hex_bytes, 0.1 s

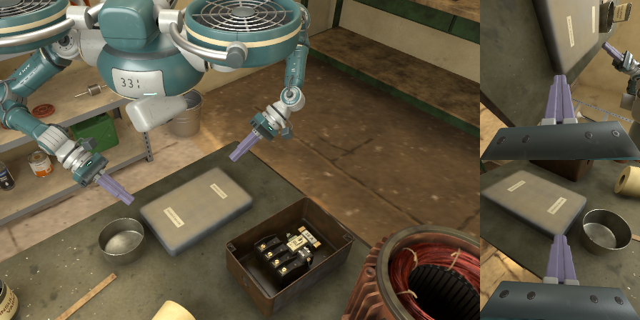R -282 711 623, 75 57 -32, -39 0 -92, 0. L -14 708 781, -70 61 -36, -54 -79 -28, 0. Camera 766, 0 68 73, 100 0 0

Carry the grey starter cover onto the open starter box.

81A8228237E7808829FFF8617FA7FB80284C85EF56
